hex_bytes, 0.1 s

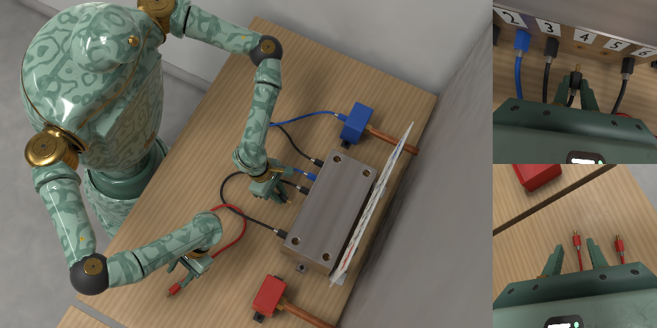R -147 1489 290, -38 84 -39, -72 -1 69, 44. L 134 1537 533, 46 86 -24, -47 0 -88, 21. Base. Camera 2415, 2 92 38, 100 -2 0

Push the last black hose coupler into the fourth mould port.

80080080080080080099683A7F782E8077FF7F2FFC800800800
